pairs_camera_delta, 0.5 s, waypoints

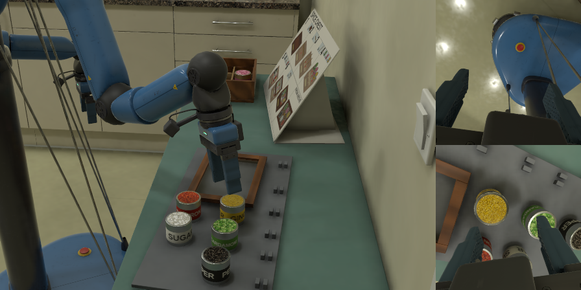R 17 71 1113, 16 93 32, 36 25 -90, 68. L -430 -105 1864, 0 89 46, 40 42 -81, 94. Base. Camera 1542, 1 -89 -46

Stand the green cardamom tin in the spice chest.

R: position x=-7 y=+34 z=-67 rotation rx=+2.1 ry=-4.3 rz=+3.4 | L: position x=+0 y=+0 z=+0 | base forward=+0 left=+0 turn_left=+0.0
